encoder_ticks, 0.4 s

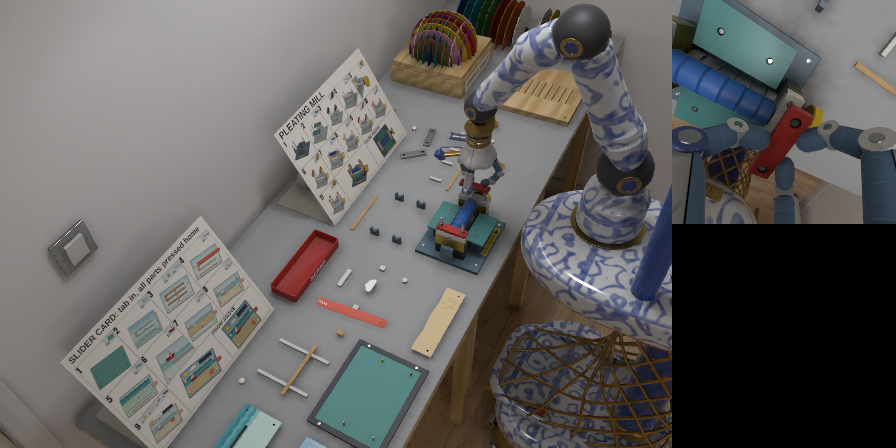R joints -25 19 -28 133 15 32 73, 382 -7 119, -1 -1 -100, 3 -100 1, 25, tips 0 -22 132, 16 11 132, -17 10 132. Torso joints 580. Base. Camera -43 1120 1290, 42 -54 -73, -84 -53 -9
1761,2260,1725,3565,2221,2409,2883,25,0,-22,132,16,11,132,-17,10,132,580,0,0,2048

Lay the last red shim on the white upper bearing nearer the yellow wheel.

1774,2278,1738,3568,2238,2389,2867,10,0,-18,131,16,8,131,-16,7,131,580,0,0,2048
